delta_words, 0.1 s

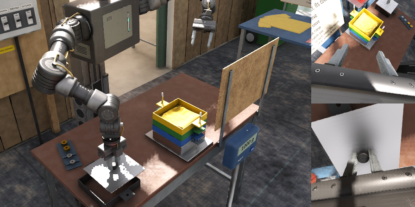R -164 950 977, 0 100 0, 70 0 72, 27. L 230 650 1530, -22 71 -67, -95 0 31, 71. Base. Camera 1049, 0 55 83, 100 -1 0

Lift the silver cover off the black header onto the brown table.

R right 22 up 1 away 23 tipaway 0 close 27 L away 1 B500500500
